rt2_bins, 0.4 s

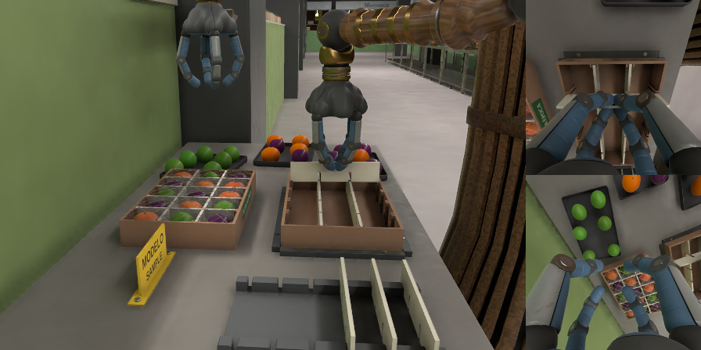R 666 -248 1079, 0 0 -100, 0 100 0, 56, tips 0 -38 179, 38 0 179, 0 38 179, -38 0 179. L 440 1 914, -3 0 -100, -92 -39 2, 6, tips 0 13 178, 12 1 178, -1 -13 177, -13 0 178. Camera 891 965 1195, -27 -92 -28, -96 28 0

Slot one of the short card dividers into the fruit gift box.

0 128 128 128 128 128 128 182 128 128 128 128 128 128 128 128 128 128 128 128 128 128 118 127 124 128 255 128 128 128 128 128 128 128 128 128 128 128 128
